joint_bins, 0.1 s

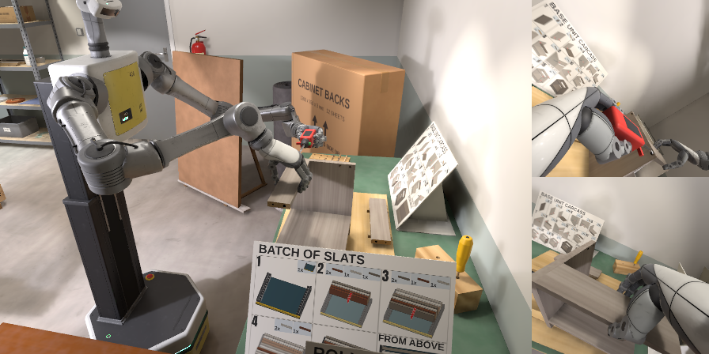R joints 56 58 -49 101 54 -68 62, 749 -260 1013, 1 21 -98, 100 -7 -1, 53, tips 13 17 134, 25 86 135, 7 86 135, -11 86 131. L joints 37 32 -18 77 120 -39 19, 761 113 1003, -8 -99 8, -100 8 0, 35, tips 14 -25 134, 25 -76 136, 8 -77 135, -11 -67 131. Torso joints 857. Base. Camera 896 -1190 1509, -20 87 -45, 98 21 -3

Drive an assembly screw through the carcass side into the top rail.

128 128 128 128 128 128 128 94 128 128 128 128 128 128 128 128 128 128 128 128 128 128 128 129 128 129 128 49 128 128 128 128 128 128 128 129 127 128 130 127 128 128 128 128
